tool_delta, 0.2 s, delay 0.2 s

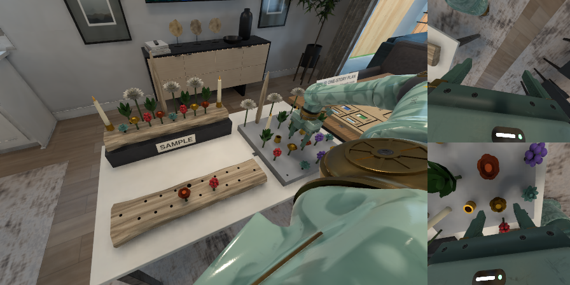R 370 501 536, 0 100 0, 39 0 -92, 62. L -501 299 -167, 0 100 0, -73 0 -68, 110. Base. Head -43 44. Camera 608, 0 70 72, 100 0 0

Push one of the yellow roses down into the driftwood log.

R504499514500500501500 L500500500 E500500
